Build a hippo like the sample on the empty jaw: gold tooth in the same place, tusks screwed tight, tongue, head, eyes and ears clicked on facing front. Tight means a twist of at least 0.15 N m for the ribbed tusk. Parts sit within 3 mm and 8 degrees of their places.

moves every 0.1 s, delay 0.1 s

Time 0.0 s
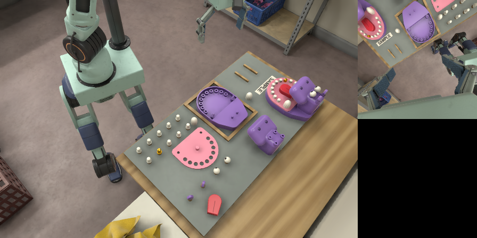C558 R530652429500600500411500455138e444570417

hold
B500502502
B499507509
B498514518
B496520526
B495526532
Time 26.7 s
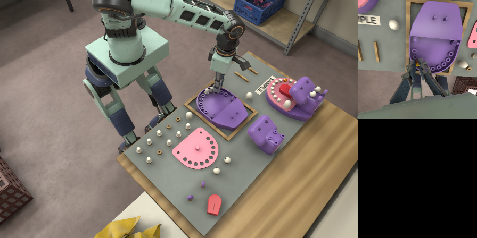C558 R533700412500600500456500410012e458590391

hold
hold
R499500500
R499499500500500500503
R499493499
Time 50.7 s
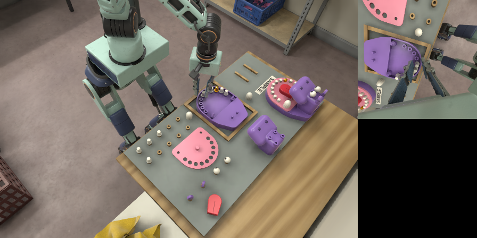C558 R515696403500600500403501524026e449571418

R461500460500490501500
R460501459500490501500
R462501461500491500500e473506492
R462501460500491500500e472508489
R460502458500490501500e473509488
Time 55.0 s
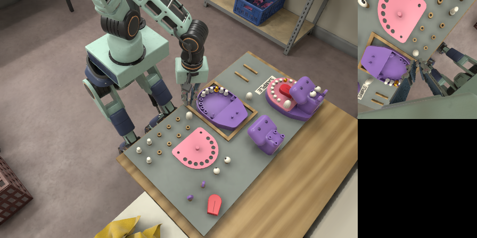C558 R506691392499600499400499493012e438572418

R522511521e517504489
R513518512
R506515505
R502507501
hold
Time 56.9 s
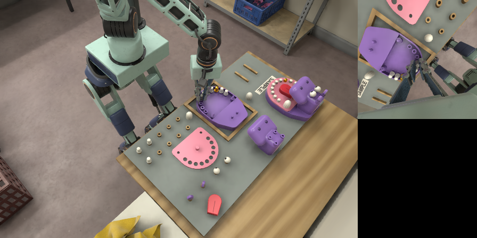C558 R516700401500600500400500493012e448574411

hold
hold
R500501500500500500511
hold
R500500500
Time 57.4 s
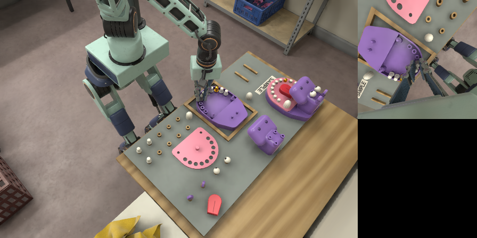C558 R516701401500600500400500493019e449575411

hold
R499495498500500500503
R497487496
R489484490500498500500
R477490478500495500500e476497504
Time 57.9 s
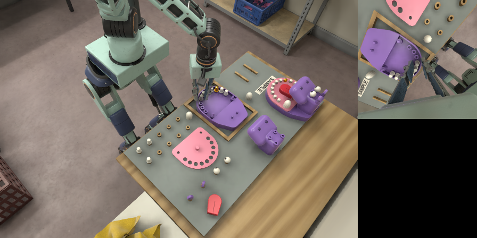C558 R515697400500600500400500492026e447574413

R467497467500493500500e471501498
R462500463500492500500e470503496
R461501464500491500500
R461502463500491500500
R461502463500492501500
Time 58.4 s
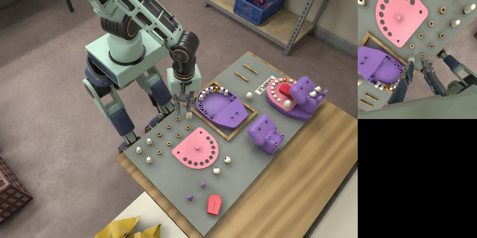C558 R496695382501600500402501478026e432574413

R462502464500492501500e474510493
R461501463499492501500e472512492
R463501464499492501500e474512492
R466502467499493501500e478512492
R472505473500494501500
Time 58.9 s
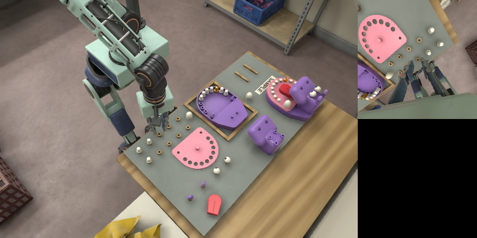C558 R475696363500600500407501463026e417580409

R482506482500496500500
R492505492
hold
R501501501499500501500
hold
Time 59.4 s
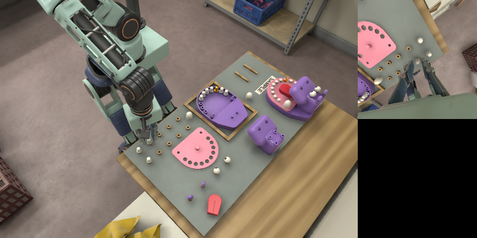C558 R468698357501600501409501459026e411584406

hold
hold
R500500500
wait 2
R500505500
R500510500
R500511500
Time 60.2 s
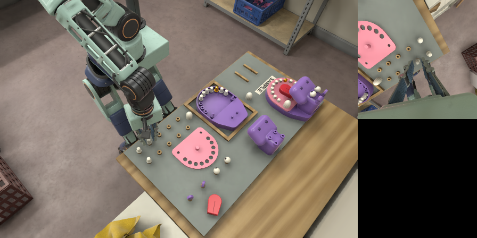C558 R468700357500600500409500459026e412584406

R500508500500500500474
R500505500
hold
hold
hold
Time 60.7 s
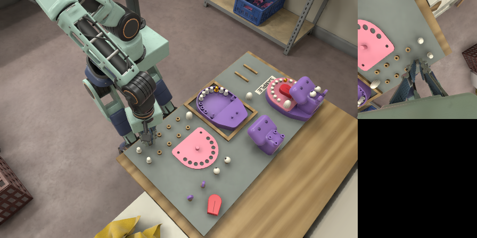C558 R469703357500600500409500459012e412585404

hold
R500498500
R500489500
R503479502
R514477513e505489513
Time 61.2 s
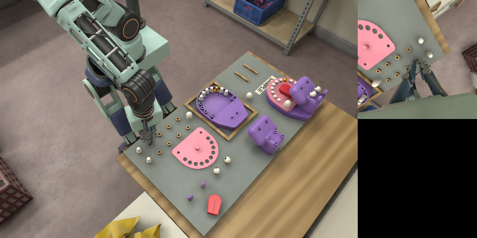C558 R469700357500600500409500459012e412584405

R528481524e512489511
R537488531e520488509
R541494535e524489505
R542496536e525491503
R543496536e525493502
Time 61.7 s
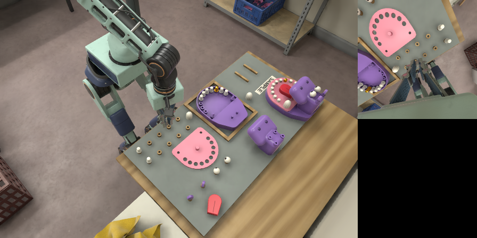C558 R486692371499600500409499459012e421578411

R543497537e526495501
R543497537e527496499
R541498535e527497497
R538501531e526500495
R529510524e523503491
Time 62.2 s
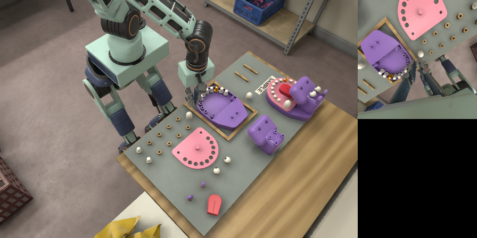C558 R509691391499600500409499459012e436574411

R518517515e518506488
R509515507
R503508502
hold
hold
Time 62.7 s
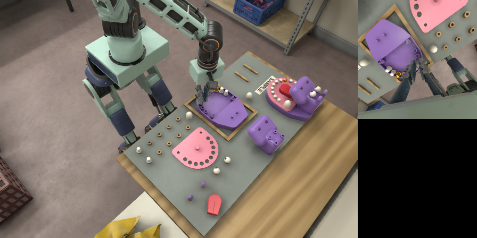C558 R516697396500600500409500459012e445577407

hold
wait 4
R500498500499500499500
R500497500498500499500
R499498501497500499500
R500500501496500499500
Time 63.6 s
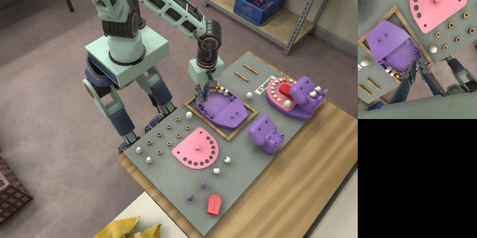C558 R516696396501600499409500459012e444576408

R500501501496500498500
R500501501497500498500
hold
hold
hold
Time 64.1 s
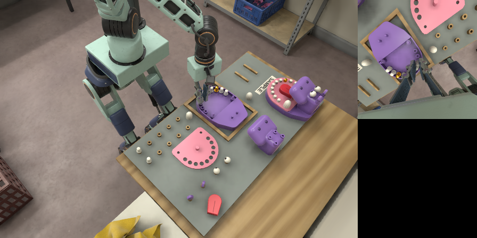C558 R516696397503600493409500459012e445573414

hold
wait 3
R499502500
R499504501
R499505501
R500505500
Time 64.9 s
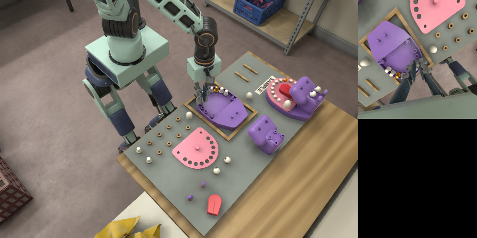C558 R516697397503600493409500459012e445573413

R500506500
R500506500
R500506500
hold
R500500500
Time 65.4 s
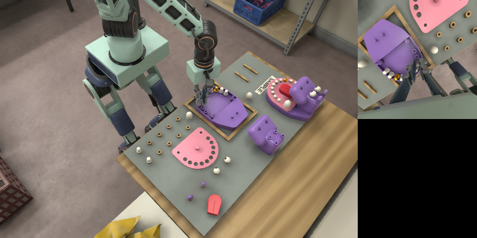C558 R516700397503600493409500459012e447574411

hold
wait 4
R500500500500500500511
hold
hold
hold
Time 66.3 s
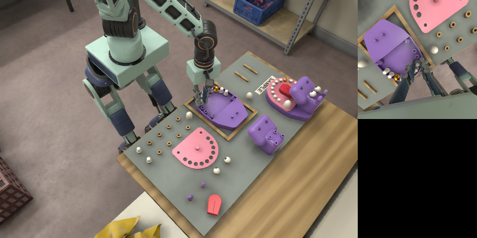C558 R516700397503600493409500459022e446574412

hold
R500495501
R500488501
R500482501502500501500
R499478501504500503500
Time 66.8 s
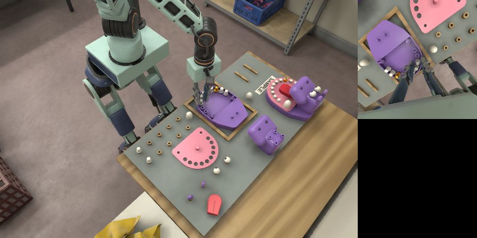C558 R516696397503600493409500459023e445573414

R499480500505500503500
R500484500504500502503
R498486498503500501500
R496484496e490499502
R487489483500497500500e485501498
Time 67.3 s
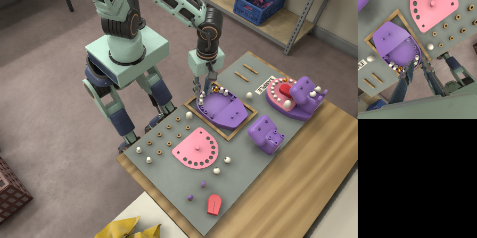C558 R515687397500600500409500459026e442573415

R476499469500494500500e480505492
R470507461500493500500e477509487
R468509460500493500500e477511485
R468509460500493501500e478511485
R468509458499494501500e479512485
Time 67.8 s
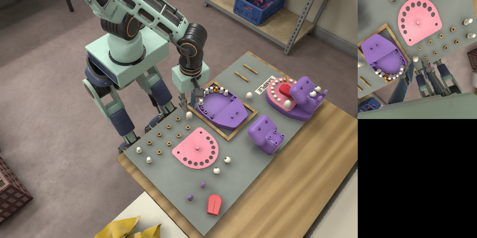C558 R501687379501600500414501449026e430576410

R469509459499494500500e479513485
R469509459499493500500e479515485
R468509459499493501500
R468510459499493501500
R470509460499493500500
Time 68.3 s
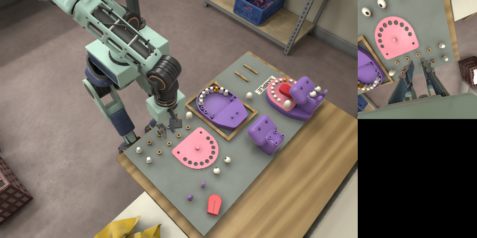C558 R483692357500600500421500438026e418584402

R470509461500493500500e482519485
R474509467500495501500e485518486
R480510475499496501500e490514490
R490507486
R496505495
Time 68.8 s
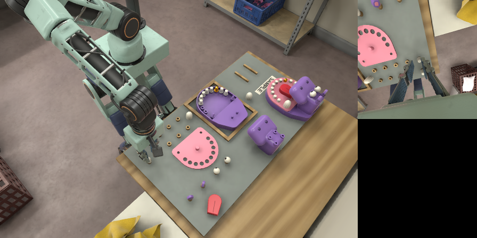C558 R470698340500600501428501430026e410593394

hold
hold
hold
hold
hold
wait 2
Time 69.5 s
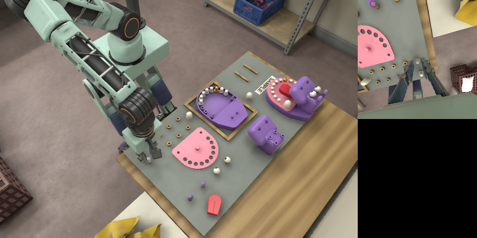C558 R469698340500600500428500430026e410594394

R500506499
R500511499
R500511500
R500509500
R501505500
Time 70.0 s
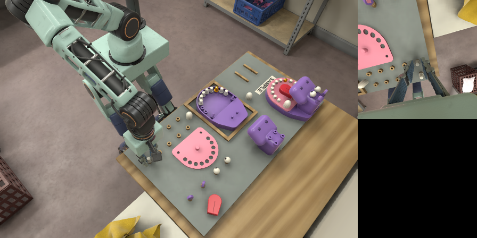C558 R469702339500600500428500431026e410595392

hold
R500500500
R499500500500500500474
hold
R500500500
hold
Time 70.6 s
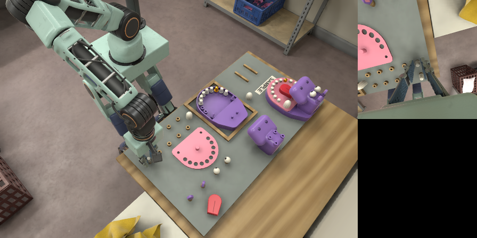C558 R469703339500600500428500430018e410596392

hold
hold
R500498500
R500490501
R503481503
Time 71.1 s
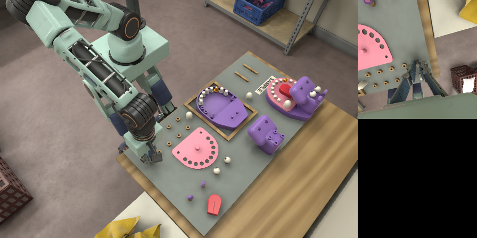C558 R470703339500600500428500430012e410596392

R514479515e504489510
R525483528
R532489537
R535494539e517486508
R537496540e518489505
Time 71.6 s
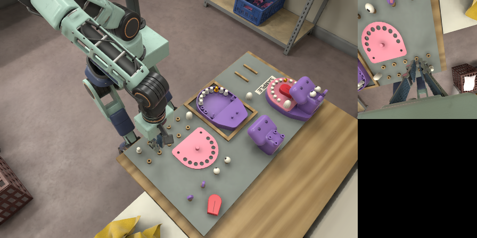C558 R479694350499600499428499430012e415588398

R536496540e519489505
R536495540e521489505
R536496540e522491505
R536496540e523492504
R535497540e524493504
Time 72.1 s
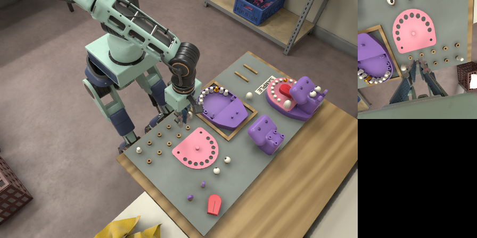C558 R499692371499600499428499430012e427582401

R534498538e525495502
R532501535e525497501
R523509526e521501496
R514517516
R506515506
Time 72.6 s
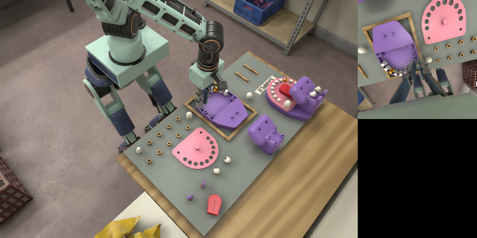C558 R516692390499600499428499430012e441580402

R502508501
hold
hold
hold
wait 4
R500501500
